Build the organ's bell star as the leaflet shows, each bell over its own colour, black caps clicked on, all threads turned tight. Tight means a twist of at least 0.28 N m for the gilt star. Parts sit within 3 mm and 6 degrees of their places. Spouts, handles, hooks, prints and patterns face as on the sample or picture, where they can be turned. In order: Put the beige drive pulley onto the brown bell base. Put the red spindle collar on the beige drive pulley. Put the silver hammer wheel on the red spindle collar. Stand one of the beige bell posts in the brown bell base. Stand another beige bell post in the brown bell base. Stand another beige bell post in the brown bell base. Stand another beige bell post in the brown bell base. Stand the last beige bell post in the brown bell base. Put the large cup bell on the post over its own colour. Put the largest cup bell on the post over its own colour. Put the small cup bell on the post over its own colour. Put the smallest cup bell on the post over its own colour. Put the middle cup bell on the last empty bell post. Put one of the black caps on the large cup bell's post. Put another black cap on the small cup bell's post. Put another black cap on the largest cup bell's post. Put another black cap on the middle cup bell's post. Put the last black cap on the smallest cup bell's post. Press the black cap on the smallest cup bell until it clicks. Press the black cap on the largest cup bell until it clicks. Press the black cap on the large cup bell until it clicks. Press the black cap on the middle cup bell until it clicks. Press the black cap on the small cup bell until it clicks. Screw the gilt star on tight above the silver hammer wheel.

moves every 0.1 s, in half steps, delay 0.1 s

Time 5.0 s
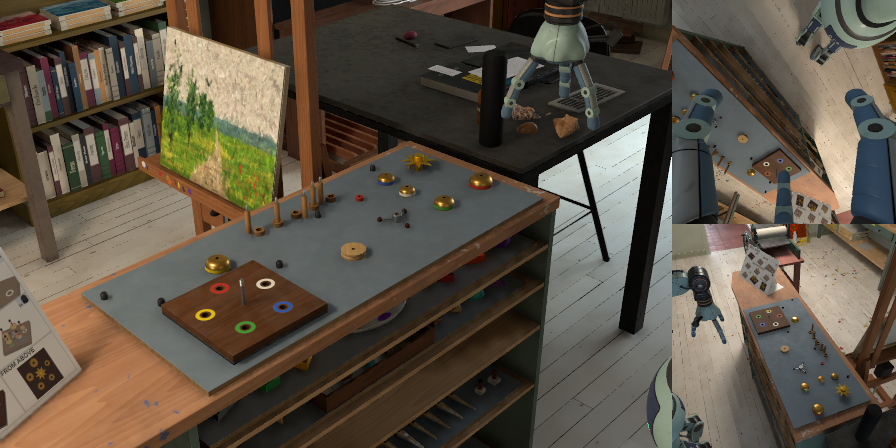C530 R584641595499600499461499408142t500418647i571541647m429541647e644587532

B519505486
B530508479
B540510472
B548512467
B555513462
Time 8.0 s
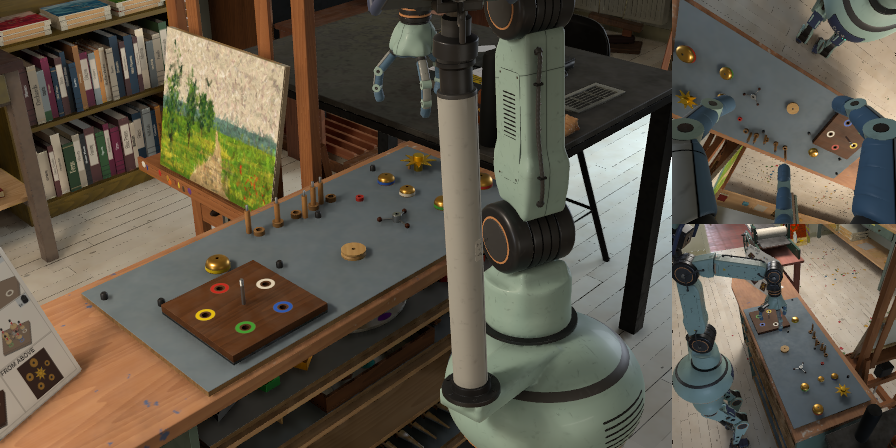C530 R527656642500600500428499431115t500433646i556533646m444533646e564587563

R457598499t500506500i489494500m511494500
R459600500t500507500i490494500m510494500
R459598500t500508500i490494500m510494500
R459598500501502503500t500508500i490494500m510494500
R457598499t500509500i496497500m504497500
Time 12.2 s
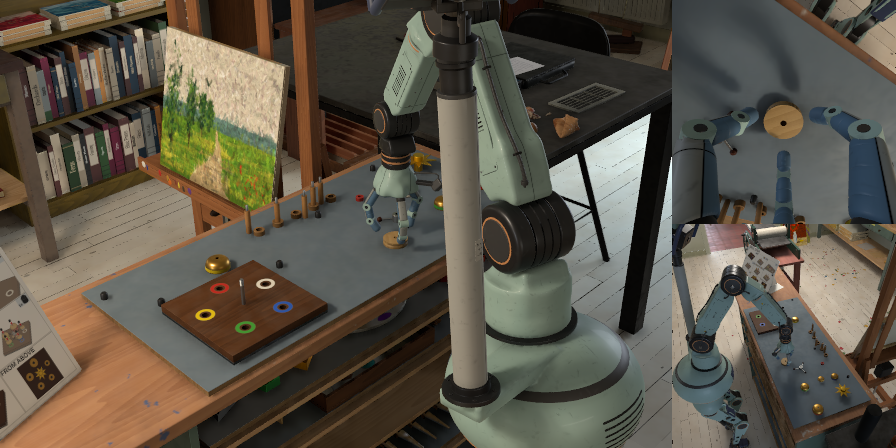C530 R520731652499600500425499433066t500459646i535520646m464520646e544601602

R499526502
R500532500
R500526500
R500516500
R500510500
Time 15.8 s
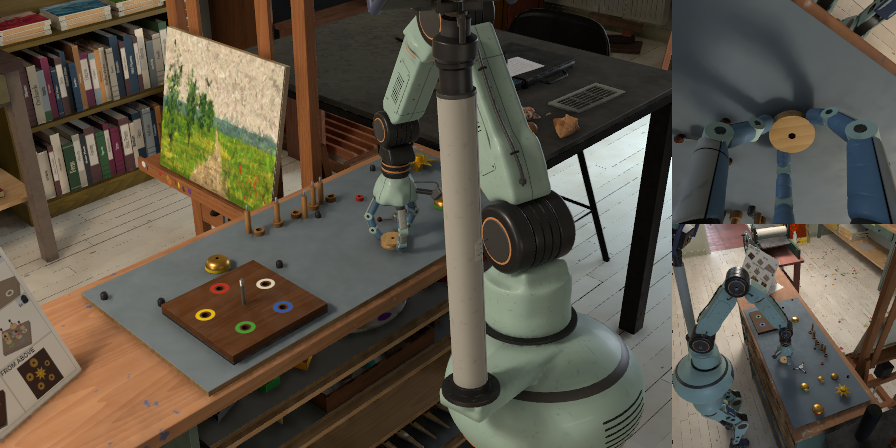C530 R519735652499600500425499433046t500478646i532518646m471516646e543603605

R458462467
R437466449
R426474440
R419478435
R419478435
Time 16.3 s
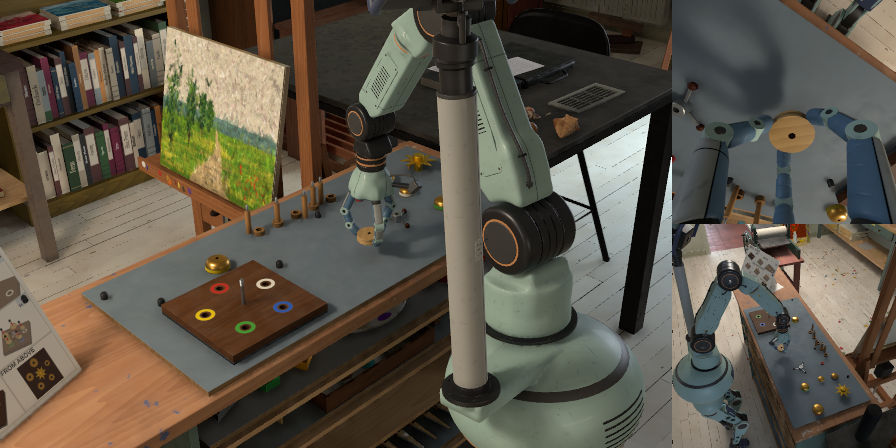C530 R505726640499600500425500433046t500478646i532518646m471516646e541598595

R419478435
R419478435
R418478437
R418478437
R421478436
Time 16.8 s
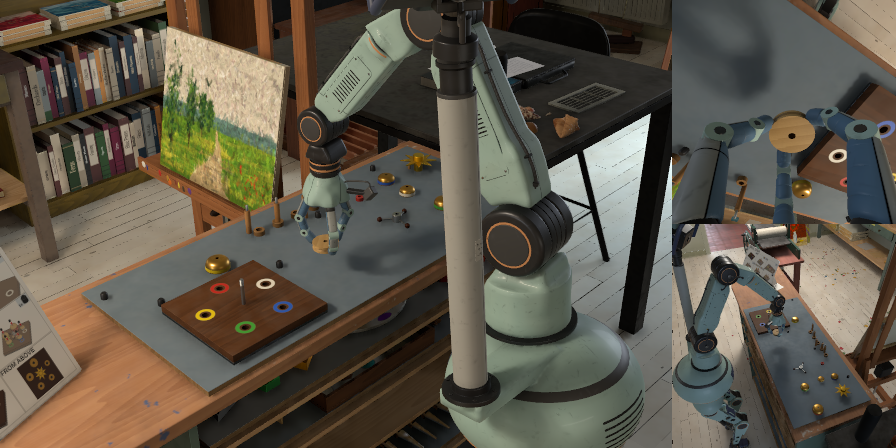C530 R483720623500600500425500433046t500478646i532518646m471516646e536597587

R419478435
R419478435m513494497
R419480435
R419482435499500502500
R420488438
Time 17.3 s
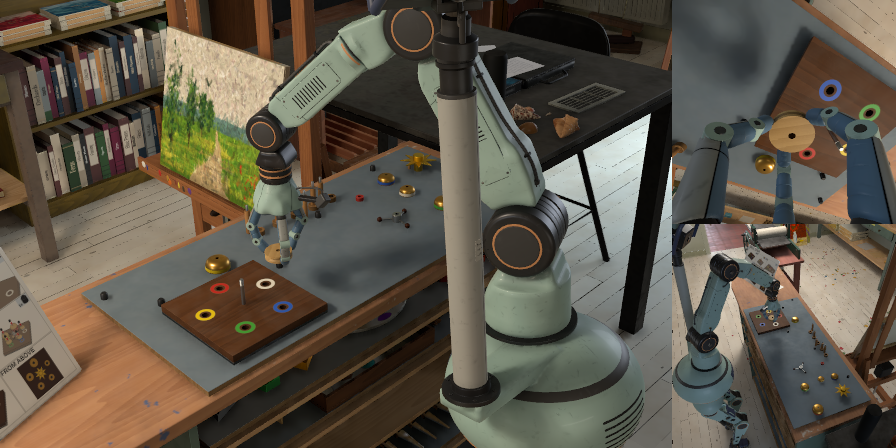C530 R461714605500600500425500433046t500478646i533518646m471517647e528599581

R430500444
R442510453
R462512471
R480512485
R492510494
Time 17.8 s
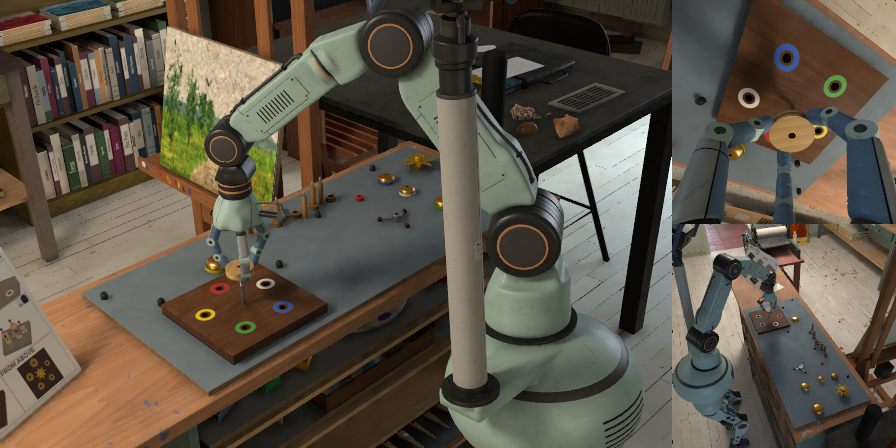C530 R446715593500600500425500433046t500478646i533518646m472517647e518604577

hold
R499502497
hold
R500500500
hold
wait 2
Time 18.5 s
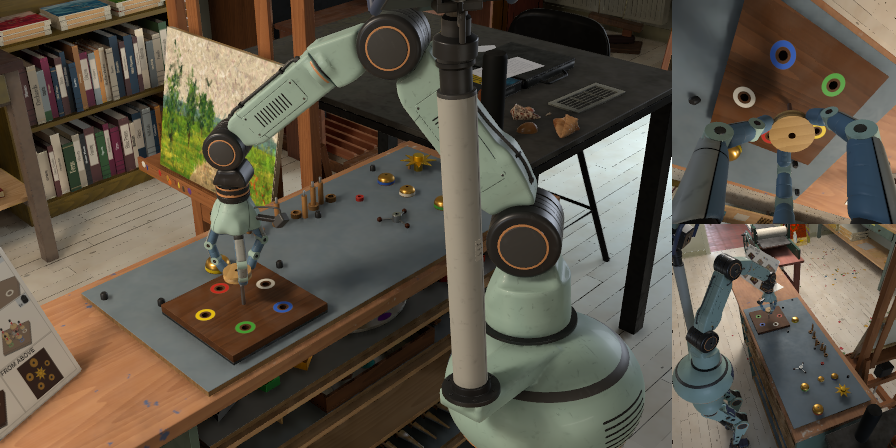C530 R445716592499600500426499433046t500478646i533518646m472517647e516605577

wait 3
R503502499
R505502498
R508502497
R508504497
R505508498
R503512499
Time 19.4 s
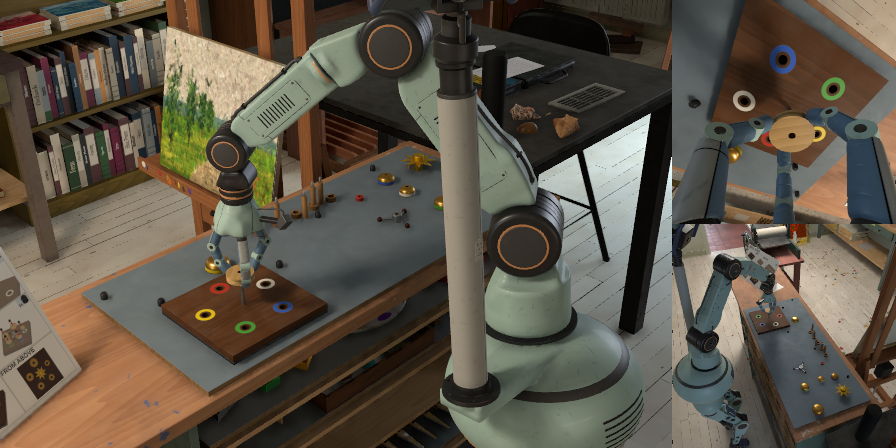C530 R447717591499600500426499433046t500478646i533518646m472517647e517604577

R500522500
R500532500t500507498i489495498m513493495
R500538500
R500540500
R500538500
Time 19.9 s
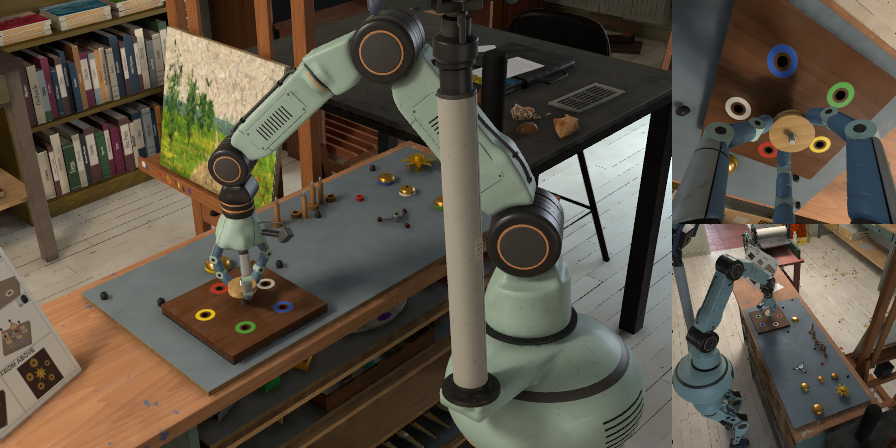C530 R447724591499600500425499433046t500478646i533518646m472516647e514607578

R500536500
R500526500
R500516500
hold
hold
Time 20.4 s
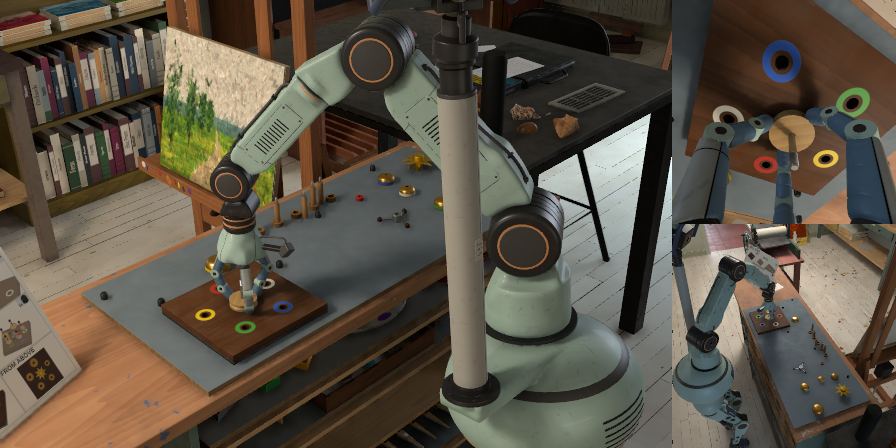C530 R447731591499600500425499433046t500478646i533518646m472516647e510610579

Rt500504499i494497499m506497498
R500502500t500499500i500500501m501500500
Rt500498500i502501500m498501500
Rt500496500i504502500m497502500
R500500500t500485500i508505500m493504500
R500494500t500483500i509506500m492505500
R500480500t500485500i509506500m494504500
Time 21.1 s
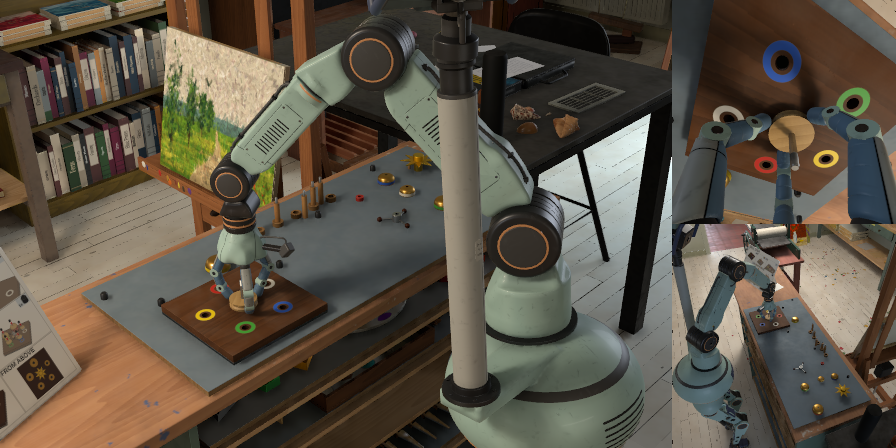C530 R447731591499600500425499433054t500472646i535519646m468518646e510610579

R502468505t500496500i501502500m501500500
R513462525t500501500i495498500
R525462550t500503500i491495500m503498500
R536474574
R545486589
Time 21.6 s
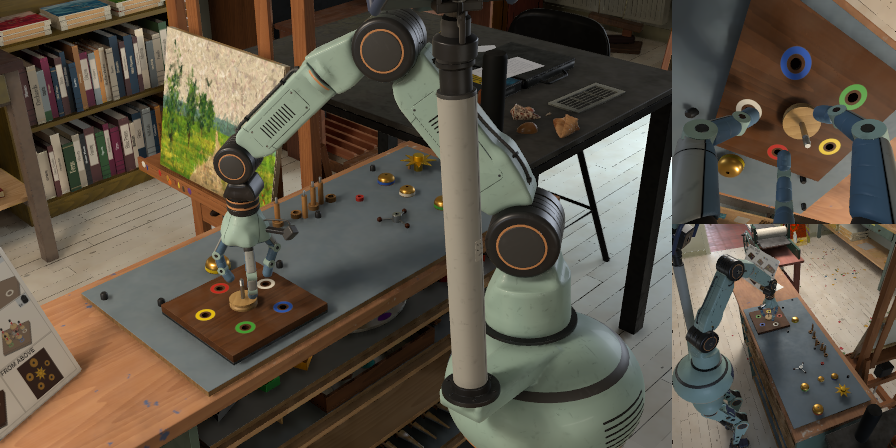C530 R449723597499600500426499433066t500460646i538522646m465520647e516606580

R547496594
R546500596
R546502596
R548502597
R548502597
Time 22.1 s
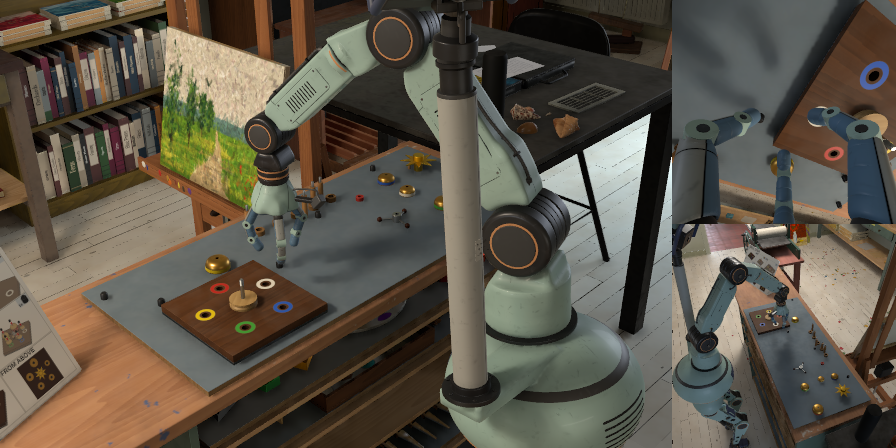C530 R461722622499600499426498433062t500461646i534519646m466520647e522605589

R546500596
R547500594
R547502594
R548502597
R546502596
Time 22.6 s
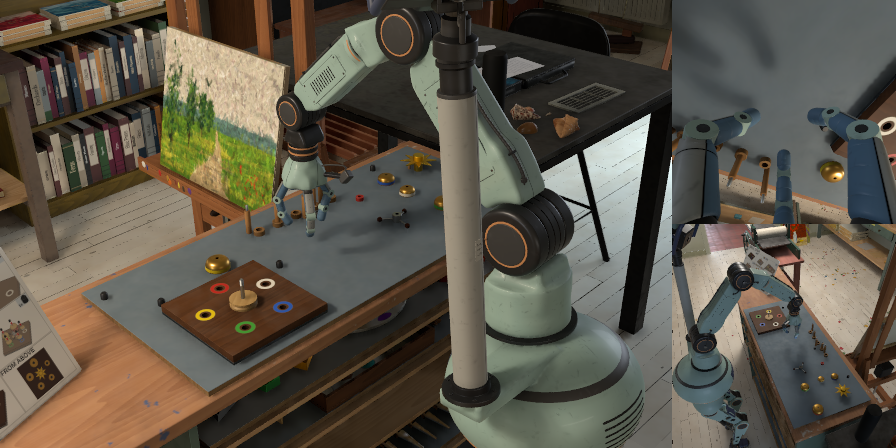C530 R474722648499600499426498433062t500461646i534519646m466520647e527608600

R546502596
R548500597
R546500596
R546502596501502498500
R546502596
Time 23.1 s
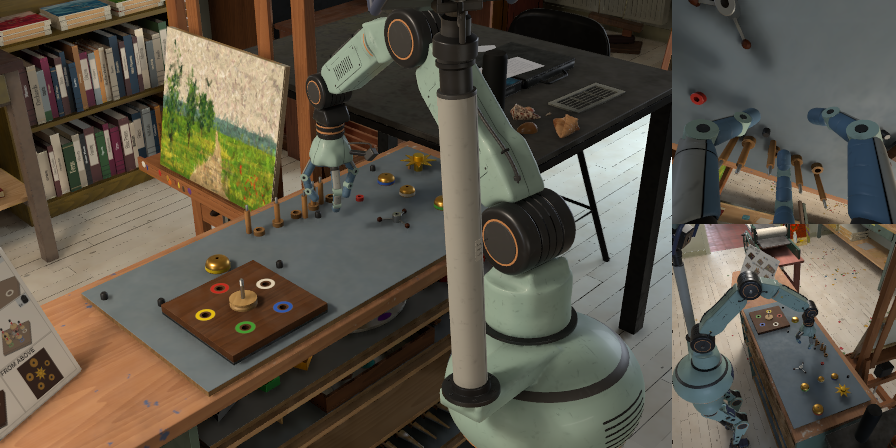C530 R487722674498600499426498433062t500461646i534519646m466520647e530614613

R547504594
R545508589
R540512580
R528526557
R515536532
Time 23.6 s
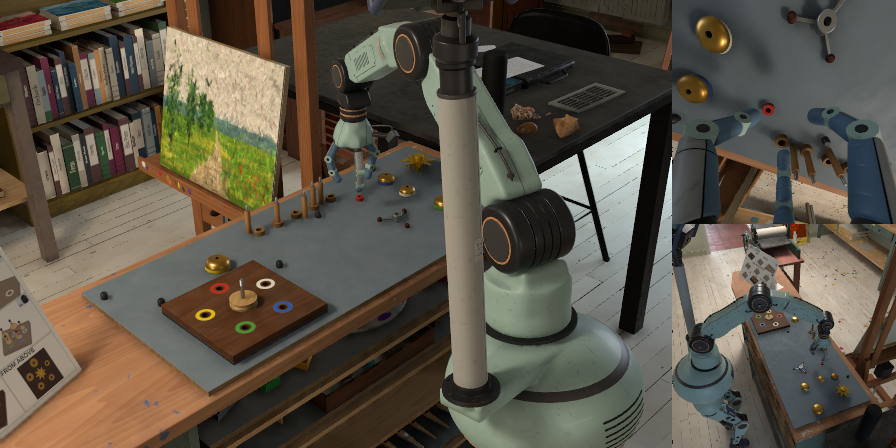C530 R499724698499600499425499434062t500461646i534519646m466519647e534626627

R505536513
R502528505
R500516500
hold
hold
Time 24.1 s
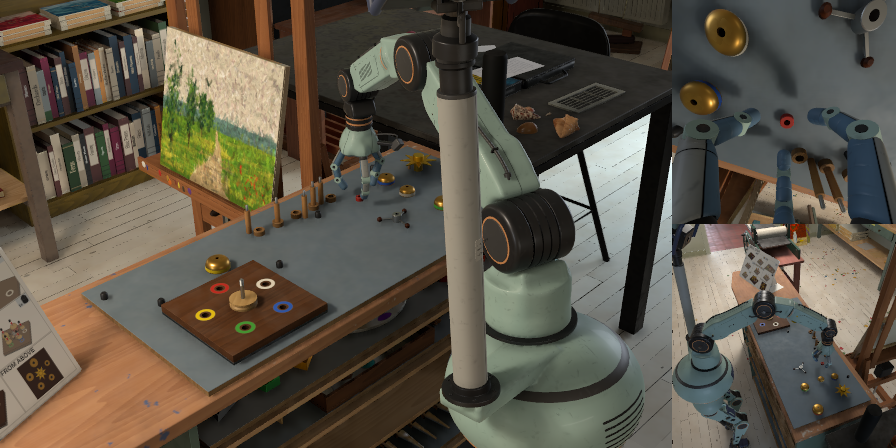C530 R501731703499600500425499434062t500461646i534519646m466519647e534632631

hold
R499502497t500505500i496498500m504498500
R499504497
R499504497t500505500i496498500m504498500
R499504497t500505500i496498500m504498500
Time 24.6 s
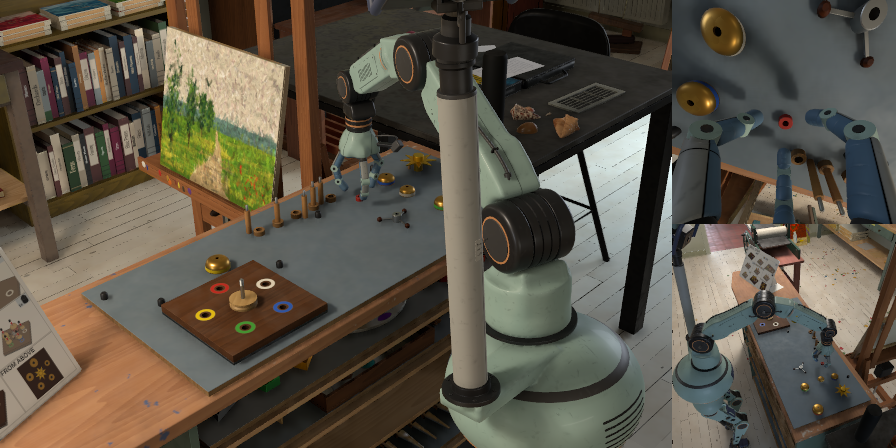C530 R501732703499600500425499434055t500465646i531518646m469518647e534631631

R499504497t500505500i496498500m504498500
R499504497t500505500i496498500m504498500
R499514497t500505500i496498500m504497500
R501522498t500504500i496498500m504497500
R500520500t500504500i496498500m504497500
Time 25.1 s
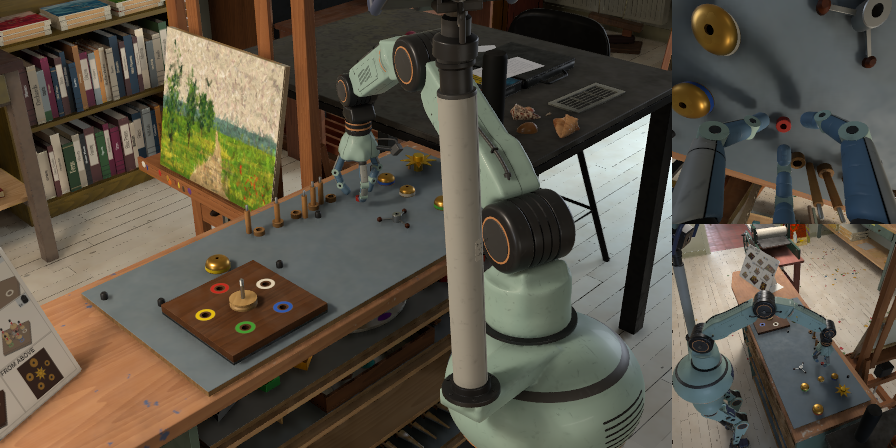C530 R501734702499600500425499434041t500473646i525515646m474515647e534632631

R500512500t500504500i497498500m504498500
R500506500t500504500i497498500m504498500
Rt500504500i497498500m504498500
Rt500504500i496498500m505498500
Rt500504500i496498500m505498500
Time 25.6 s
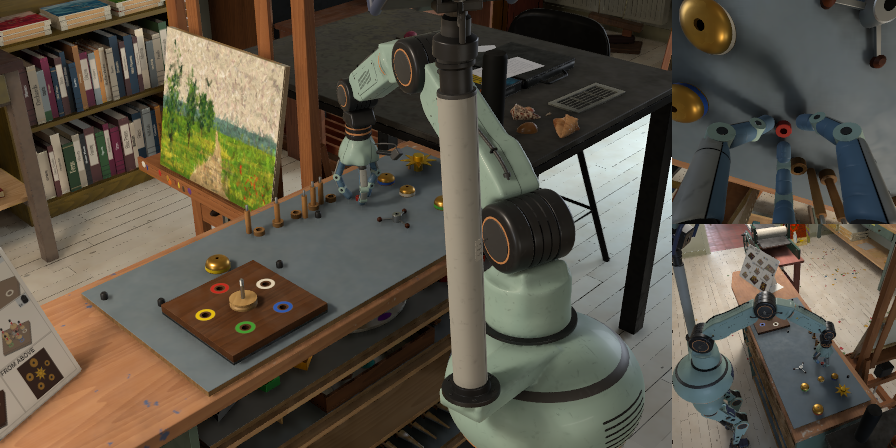C530 R501736702499600500425499434031t500479646i520512646m478512647e533633632

Rt500504500i496498500m505497499
Rt500504500i496497500m505497499
Rt500504500i496497500m505497499
Rt500504500i496497500m504498500
Rt500504500i496497500m504498500
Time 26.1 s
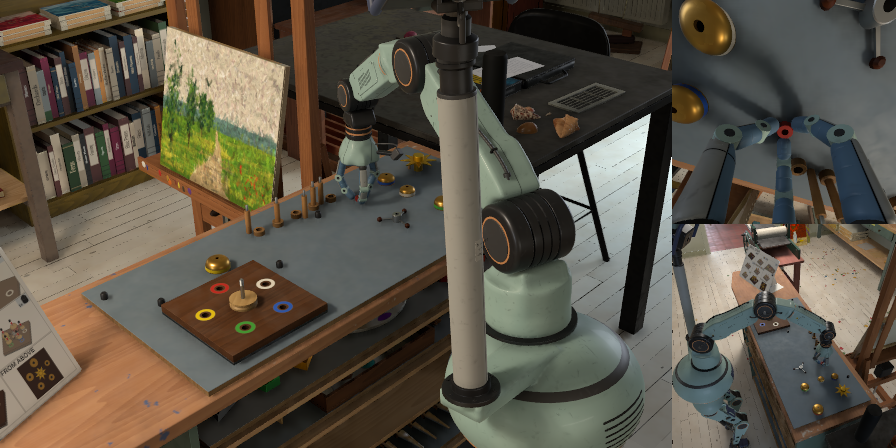C530 R501736702499600500425499434018t500485646i515509647m484509646e533633632

Rt500501500i496497500m501499500
Rt500502499i496497498m503498498
Rt500504498i494496497m505497497
R499502502
R500486500t500505498m506497498
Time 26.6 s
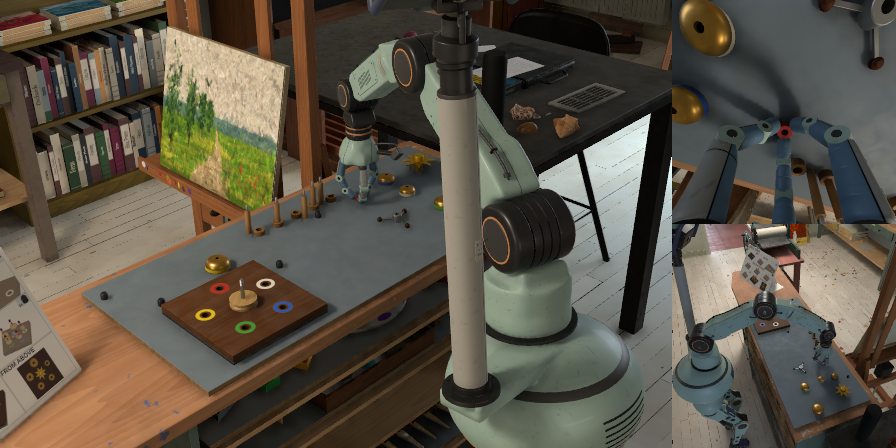C530 R501736702499600500425499434015t500486647i514509647m485508646e533633632

R496470494
R487462470
R471462444
R461468423
R454478409
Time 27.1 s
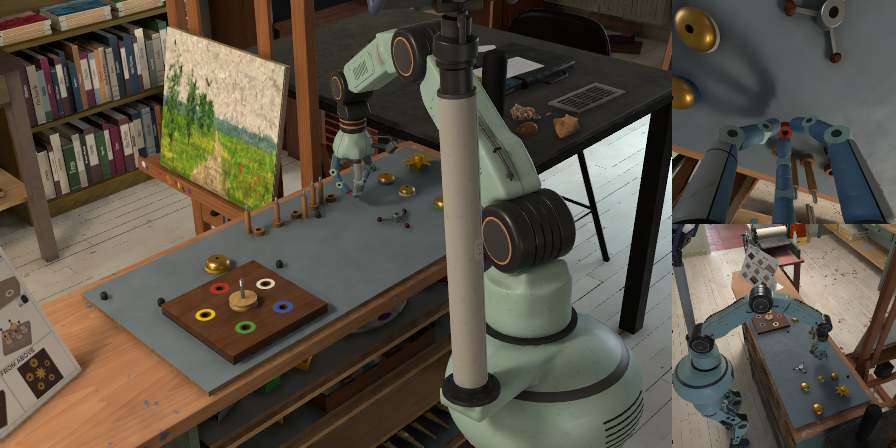C530 R497728694499600500425499434015t500487647i514508647m485508647e533626627

R452482403
R453482402
R453482402
R452484403
R454484404
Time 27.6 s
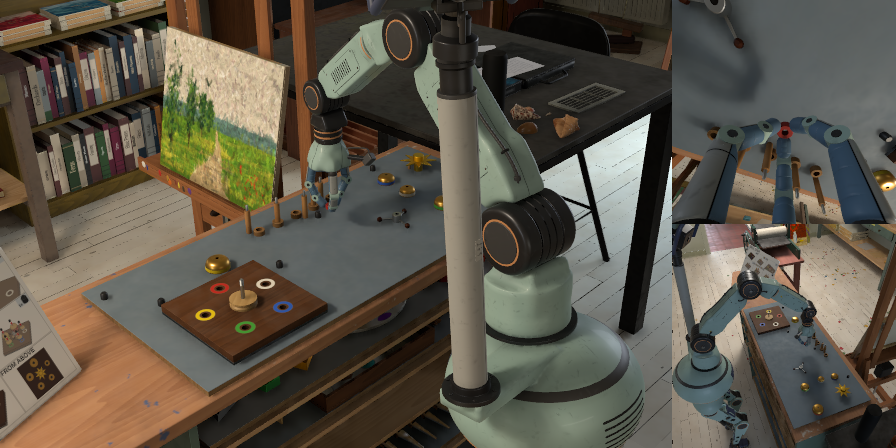C530 R484723667499600500425500434015t500487647i514508647m485508647e529613611

R453482406
R452482403
R450482403
R452482403
R454484404
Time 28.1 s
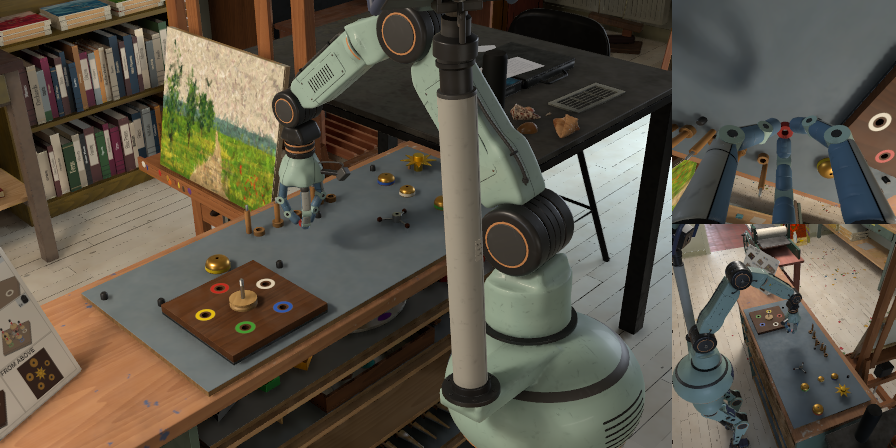C530 R471719641500600500425500434015t500487647i514508647m485508647e527606597

R452482403
R452482403
R452482403499498502500
R452484403
R452486403
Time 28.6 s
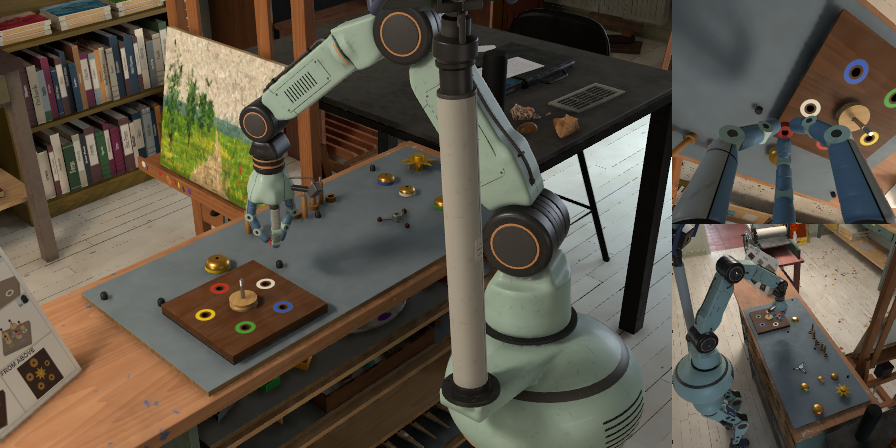C530 R458714614499600500425500433015t500487647i514508647m485508647e524602586

R452490403
R458500415
R465510429
R477514453
R488512477
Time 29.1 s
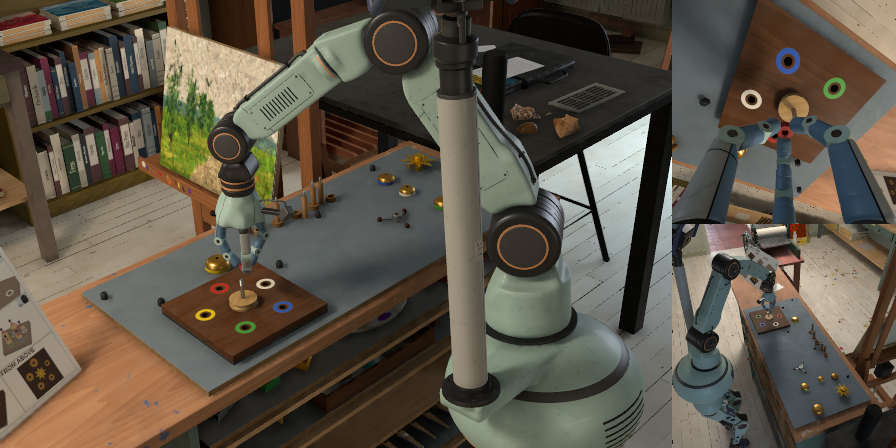C530 R447714592499600500425500433015t500487647i514508647m485508647e519603577

R495508491
R497506497
hold
hold
hold
hold
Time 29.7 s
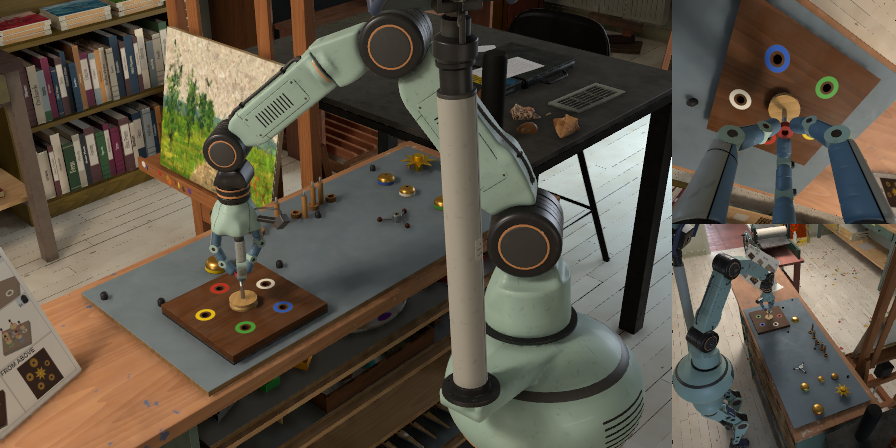C530 R446715590499600500426499433015t500487647i514508647m485508647e517604576

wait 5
R501504498m506496497
R503510499
R503512499
R500514500
R500518500
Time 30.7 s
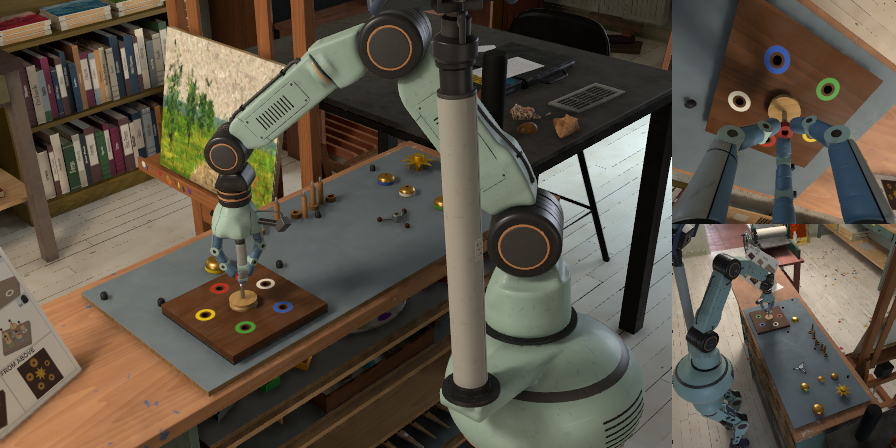C530 R446717589499600500426499433015t500487647i514508647m485508646e517604576

R500524500
R500526500
R500528500
R500528500
R500526500
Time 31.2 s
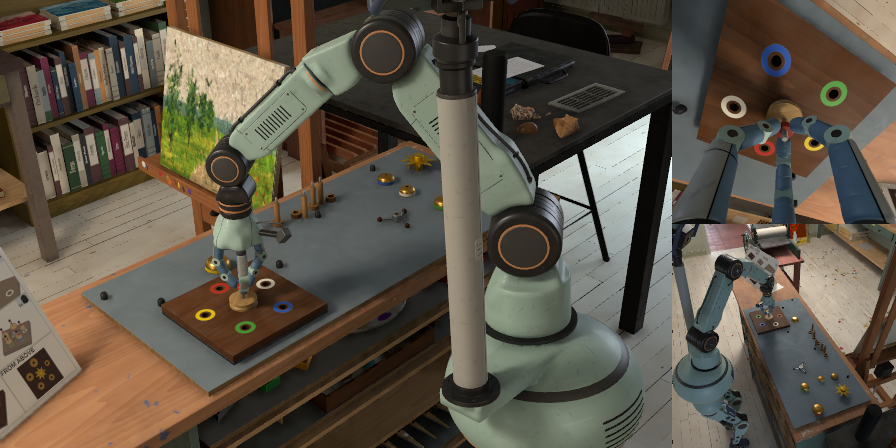C530 R446723589499600500425499433015t500487647i513508647m485508646e514607577

R500520500
R500512500
hold
hold
Rt500503499i496498498m505497498
Rt500501499i499499499m502499499
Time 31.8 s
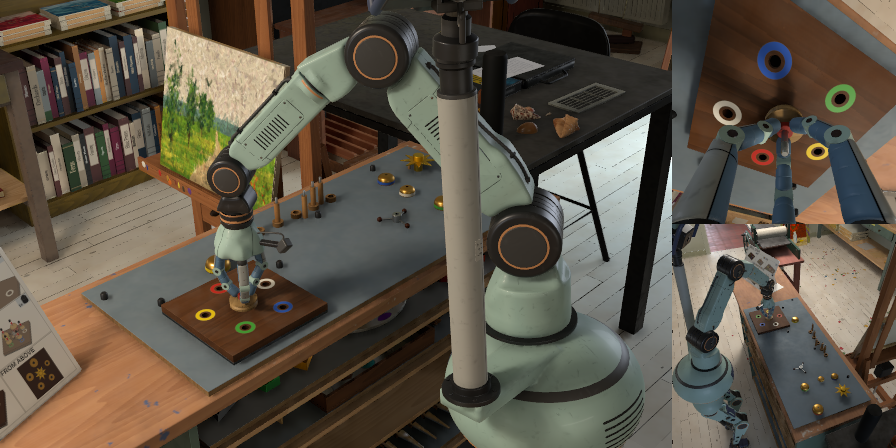C530 R446728590499600500425499433015t500487647i513508647m485508646e512608577

Rt500499500i501501500m499501500
R500498500t500497500i503502500m497502500
R500496500t500495500i504502500m496502500
R502492501500502500500t500482500i514507500m486508500
R506484507500504500500m489507500
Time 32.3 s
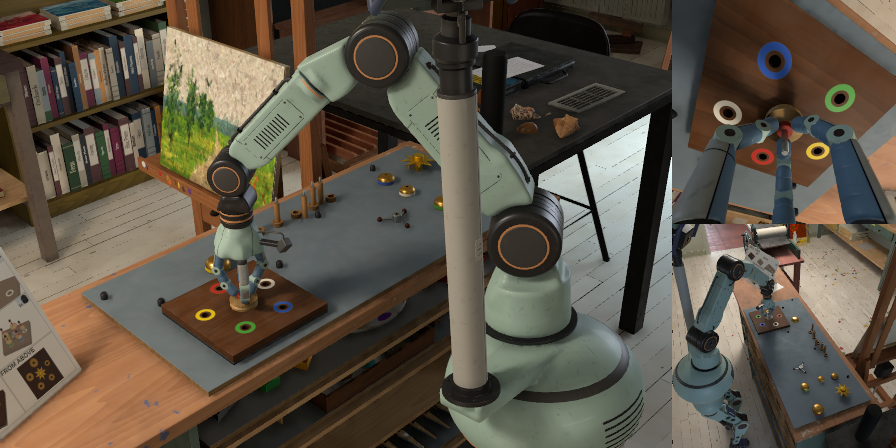C530 R446727590499600500425499433021t500483647i516510647m483510647e512608577

R514476517500508500500
R536472539500512500500
R555476560500514500500
R566488576500516500500
R568498579500518500500
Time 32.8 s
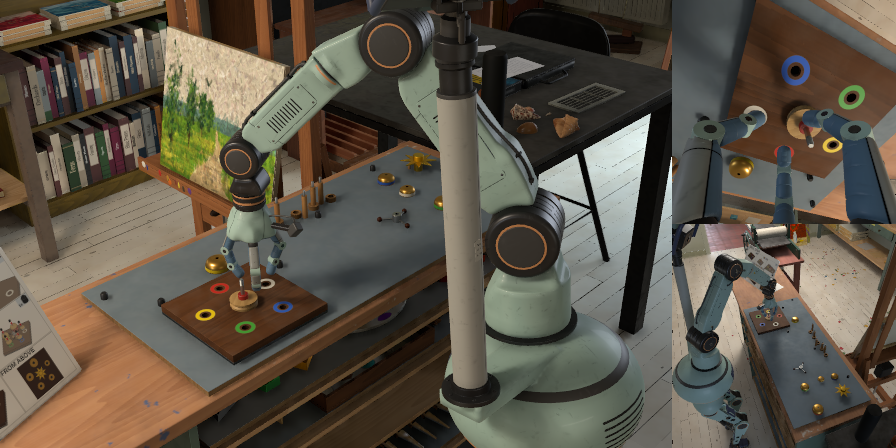C530 R453721597499600500420499440050t500467647i529516647m472516647e519604580

R568504579501518498500
R570506580501516498500
R570506580501516498500
R570506580501516498500
R568506579500516500500
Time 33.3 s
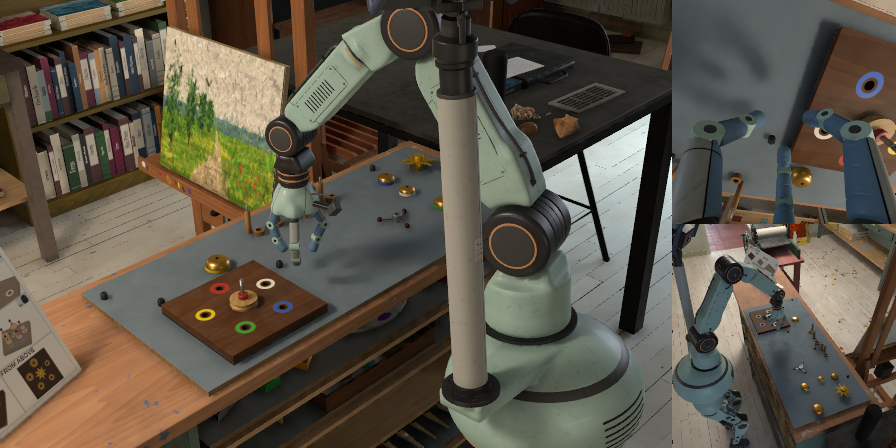C530 R472722619499600500412499453050t500467647i529516647m472516647e528601587

R568508579500518500500
R570508580503518499500
R570506580503516499500
R570506580501516498500
R570506580501518498500
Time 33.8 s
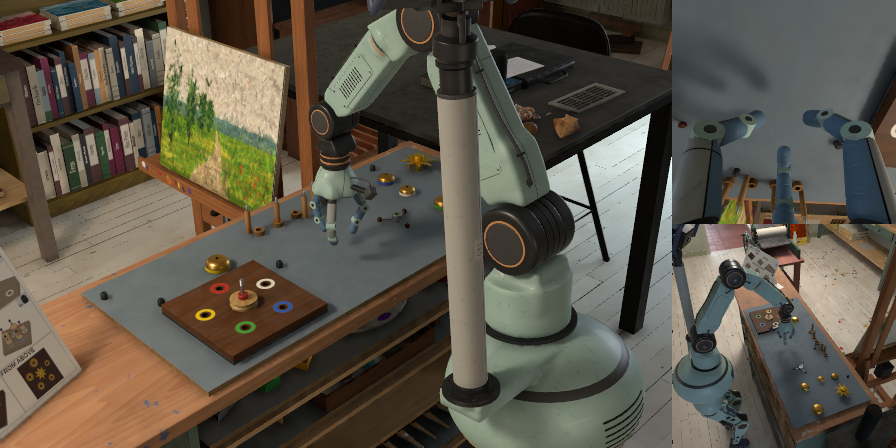C530 R491724641498600500405498468050t500467647i529516647m472516647e535601596

R568506579501518498500
R567506578501516498500
R568508579501516498500
R568508579503516499500
R560510569502518501500
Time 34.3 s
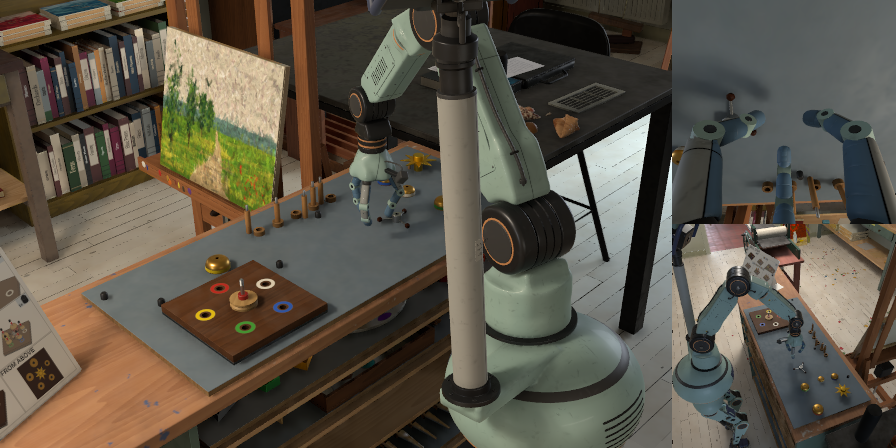C530 R510726663499600499401499483050t500467647i529516647m472516647e541604606

R550512556502516501500
R534514538501514498500
R517514520501510498500
R508510508
R501502503
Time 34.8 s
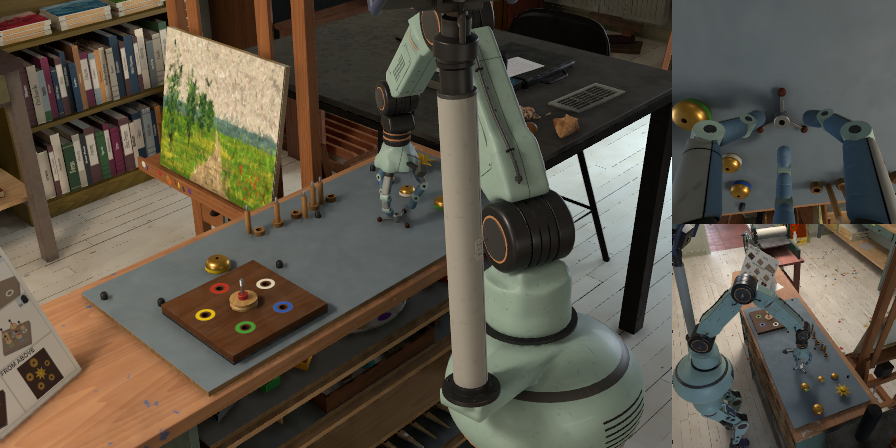C530 R521729676499600500400499497050t500467647i529516647m472516647e544609615

hold
hold
R497506501t500505500i495497500m504497500
R497514501
R497526501t500506500m504497500
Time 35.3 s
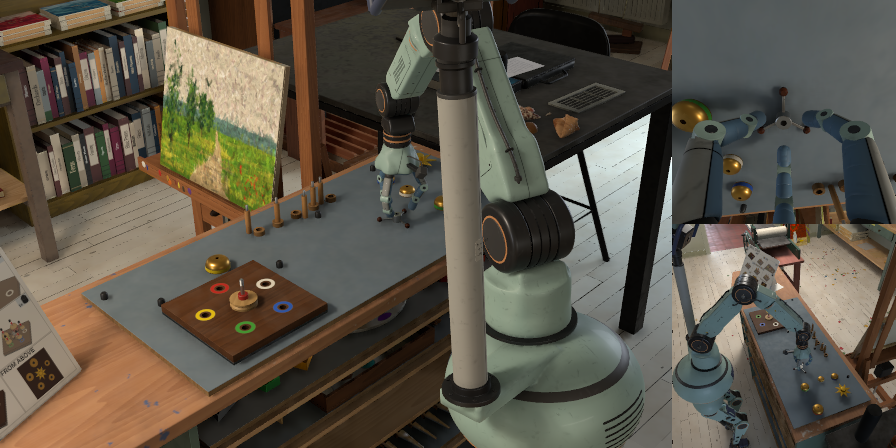C530 R521730676499600500400499497046t500470647i527515647m473515647e544609615

R500534500t500505500i495497500m504498500
R500528500t500505500i495497500m504498500
R500518500t500505500i495497500m504498500
Rt500505500i495497500m504498500
Rt500505500i495497500m504498500
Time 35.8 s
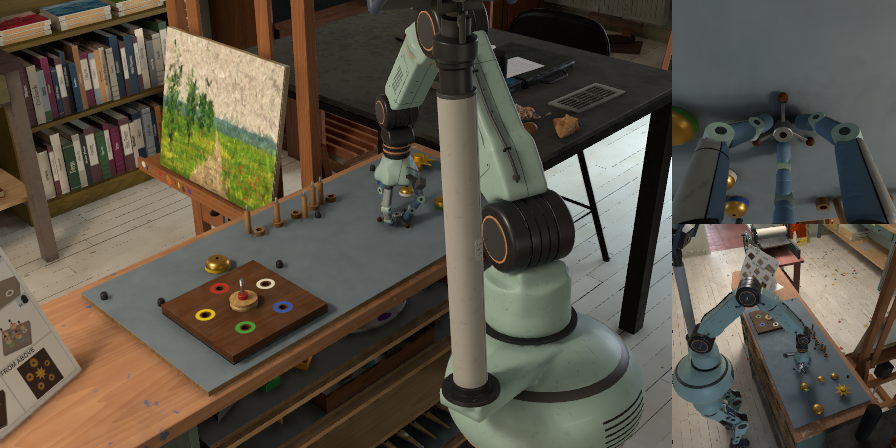C530 R521736676499600500400499497031t500477647i520512647m479512647e543612618

Rt500506500i495497500m504498500
Rt500505500i495497500m504498500
Rt500506500i494497499m504497500
R501504503t500506500i493496499m504497500
Rt500501500i494496499m502499500
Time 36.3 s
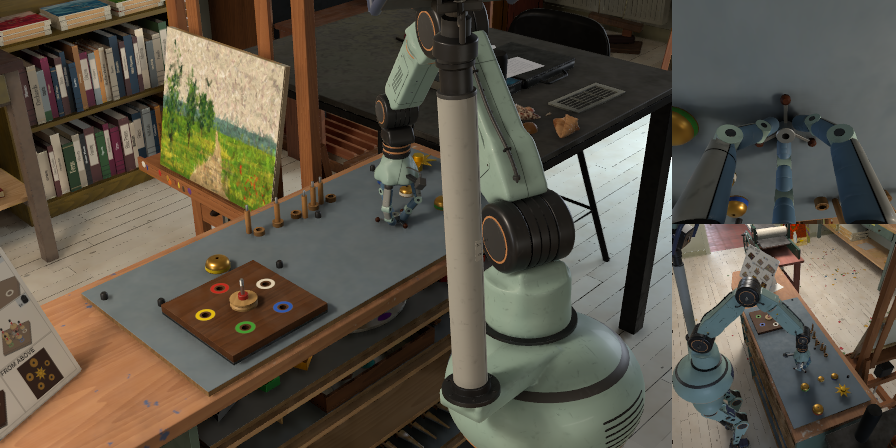C530 R521736676499600500400499497019t500485647i517510647m484509647e543612618

Rt500502499i498499499m502499499
Rt500505498i494496497m507496497
Rt500509496i490494495m510494495
R500500500t500510495i488493493m512492493
R500486500
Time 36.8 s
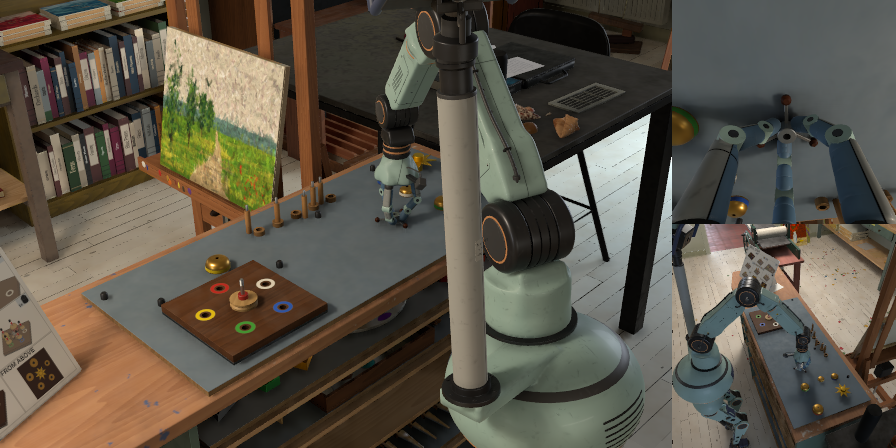C530 R521736676499600500400499497016t500487647i515509647m485509647e543612618

R495470496500498500500
R478462475500496500500i489494495
R459462452500496500500
R442468432500496500500
R432476421500496500500
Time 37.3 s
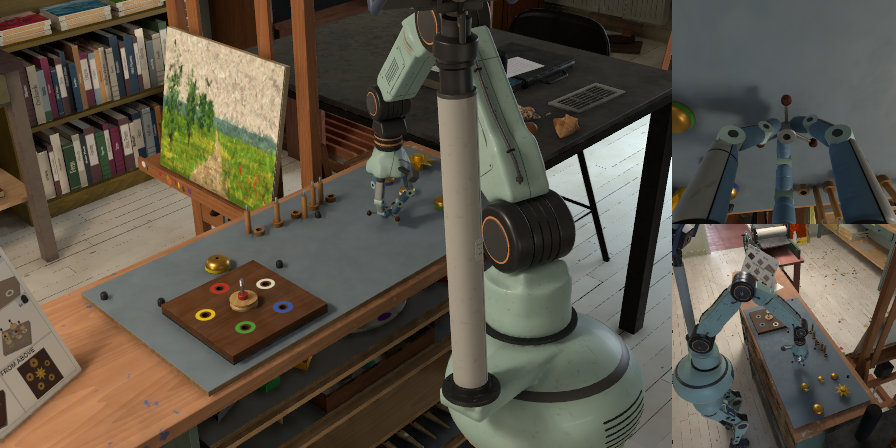C530 R515728669499600500400499495015t500487646i515508647m485508646e542607612

R429480417500494500500
R428480419500494500500
R430480420500496500500
R429482417497496501500
R429482417497494501500
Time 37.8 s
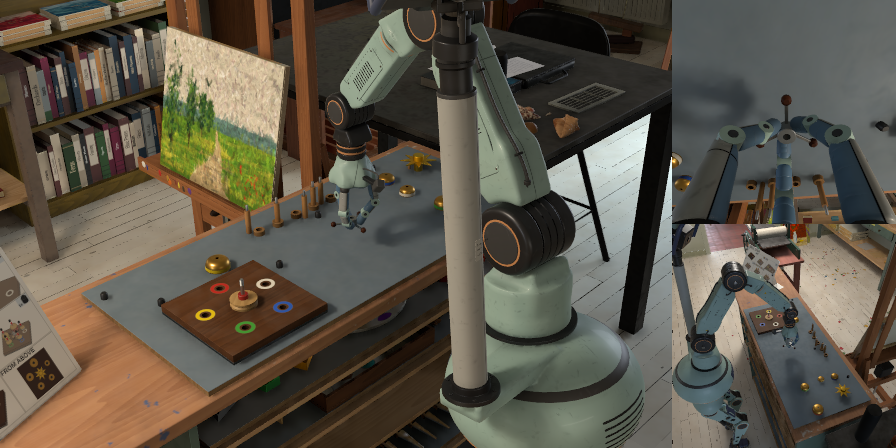C530 R496723647500600501401500490015t500487646i515508647m485508646e537601598

R429480417
R429480417499496502500
R427480417499494502500
R429480417
R429480417497496501500
